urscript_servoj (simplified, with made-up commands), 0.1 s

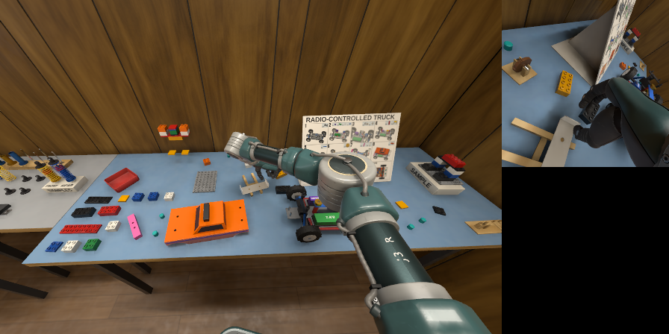R joints 87 -5 -102 58 59 -102 124, 632 53 890, 4 -7 -100, 48 -88 8, 30, tips 15 25 124, 24 69 125, 6 69 125, -10 41 66, -22 40 59. Torso joints 664. Base. Camera 136 18 1392, 72 15 -68, 21 -98 0
servoj([1.5164, -0.0803, -1.7834, 1.0140, 1.0368, -1.7852, 2.1651])
rq_move(176)
set_thumb([0.015, 0.025, 0.124])
set_index([0.024, 0.069, 0.125])
set_middle([0.006, 0.069, 0.125])
set_ring([-0.010, 0.041, 0.066])
set_little([-0.022, 0.040, 0.059])
set_torso([0.664])
set_base([0.000, 0.000, 0.0000])

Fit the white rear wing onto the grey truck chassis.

servoj([1.4710, -0.0920, -1.7503, 0.9802, 0.9749, -1.7854, 2.1599])
set_thumb([0.015, 0.024, 0.124])
set_index([0.024, 0.070, 0.125])
set_base([0.000, 0.000, -0.0003])
